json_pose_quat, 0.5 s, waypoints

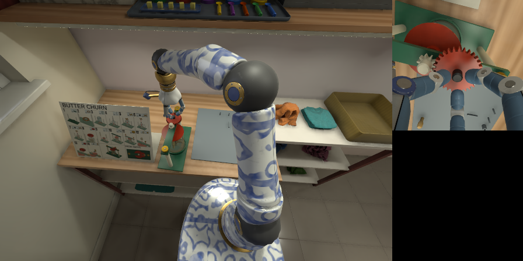R 465 296 225, 0 0 -100, 95 -32 -1, 22, tips 0 -18 147, 17 10 146, -17 10 146. Base. Camera 12 157 736, 58 4 -81, 7 -100 0
{"arm": {"position": [0.465, 0.296, 0.225], "rotation": [0.002, -0.812, -0.583, 0.001], "gripper": 0.022, "thumb": [0.000, -0.018, 0.147], "index": [0.017, 0.010, 0.146], "middle": [-0.017, 0.010, 0.146]}, "base": [0.000, 0.000, 0.000]}

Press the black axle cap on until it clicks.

{"arm": {"position": [0.466, 0.295, 0.226], "gripper": 0.005, "thumb": [0.000, -0.009, 0.147], "index": [0.009, 0.006, 0.146], "middle": [-0.010, 0.006, 0.147]}}
